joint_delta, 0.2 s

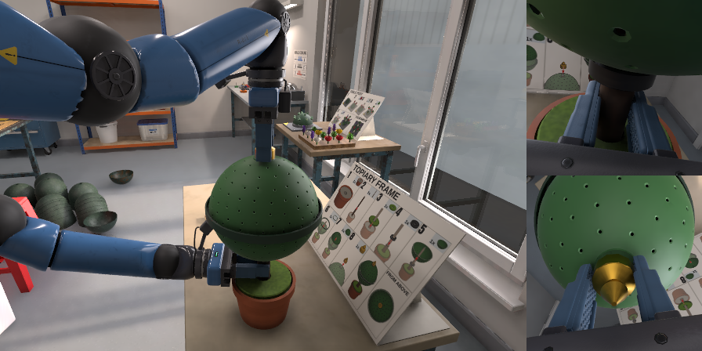R joints -33 68 40 0 -108 63, 635 146 410, 0 0 -100, 50 87 0, 39. L joints 3 7 56 130 -34 43, 635 146 136, 92 -39 -5, -39 -92 0, 29. Torso joints 713. Base. Camera 405 -367 595, 37 84 -39, 92 -40 1

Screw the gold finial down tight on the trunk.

R500500499501500786461 L500499500501500500471 B500500500
